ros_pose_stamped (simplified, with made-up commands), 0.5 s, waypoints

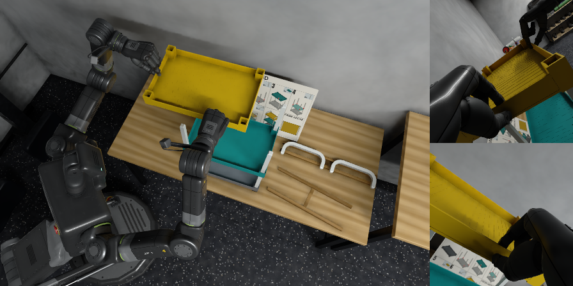R 639 -96 569, 41 36 -84, 65 53 55, 0, tips 14 38 123, 17 52 124, 7 45 62, -10 43 56, -22 41 51. L 562 165 567, 34 -44 -83, -55 63 -55, 0, tips 16 -37 123, 17 -51 124, 7 -45 63, -10 -43 56, -22 -42 51. Base. Camera 406 -507 1437, 20 36 -91, 87 -50 0
right_pose: {position: {x: 0.6395, y: -0.0963, z: 0.5693}, orientation: {x: 0.407, y: 0.868, z: 0.261, w: 0.113}}
right_gripper: {position: 0.0000}
right_thumb: {thumb_x: 0.0144, thumb_y: 0.0382, thumb_z: 0.1231}
right_index: {index_x: 0.0168, index_y: 0.0516, index_z: 0.1243}
right_middle: {middle_x: 0.0066, middle_y: 0.0452, middle_z: 0.0624}
right_ring: {ring_x: -0.0103, ring_y: 0.0431, ring_z: 0.0557}
right_little: {little_x: -0.0219, little_y: 0.0414, little_z: 0.0506}
left_pose: {position: {x: 0.5619, y: 0.1645, z: 0.5674}, orientation: {x: -0.331, y: 0.898, z: -0.277, w: 0.088}}
left_gripper: {position: 0.0000}
left_thumb: {thumb_x: 0.0155, thumb_y: -0.0373, thumb_z: 0.1234}
left_index: {index_x: 0.0168, index_y: -0.0511, index_z: 0.1243}
left_middle: {middle_x: 0.0065, middle_y: -0.0450, middle_z: 0.0631}
left_ring: {ring_x: -0.0100, ring_y: -0.0431, ring_z: 0.0557}
left_little: {little_x: -0.0220, little_y: -0.0419, little_z: 0.0506}
base: {forward: 0.0000, left: 0.0000, turn_left: 0.000}

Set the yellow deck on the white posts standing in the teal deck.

right_pose: {position: {x: 0.7009, y: -0.1897, z: 0.5173}, orientation: {x: 0.403, y: 0.870, z: 0.262, w: 0.111}}
right_gripper: {position: 0.0004}
right_thumb: {thumb_x: 0.0213, thumb_y: 0.0662, thumb_z: 0.1101}
right_index: {index_x: 0.0219, index_y: 0.0266, index_z: 0.1108}
right_middle: {middle_x: 0.0066, middle_y: 0.0452, middle_z: 0.0623}
right_ring: {ring_x: -0.0106, ring_y: 0.0434, ring_z: 0.0556}
right_little: {little_x: -0.0214, little_y: 0.0414, little_z: 0.0505}
left_pose: {position: {x: 0.6223, y: 0.0694, z: 0.5174}, orientation: {x: -0.335, y: 0.895, z: -0.282, w: 0.087}}
left_gripper: {position: 0.0004}
left_thumb: {thumb_x: 0.0211, thumb_y: -0.0663, thumb_z: 0.1094}
left_index: {index_x: 0.0218, index_y: -0.0271, index_z: 0.1112}
left_middle: {middle_x: 0.0065, middle_y: -0.0451, middle_z: 0.0630}
left_ring: {ring_x: -0.0101, ring_y: -0.0433, ring_z: 0.0556}
left_little: {little_x: -0.0216, little_y: -0.0419, little_z: 0.0505}
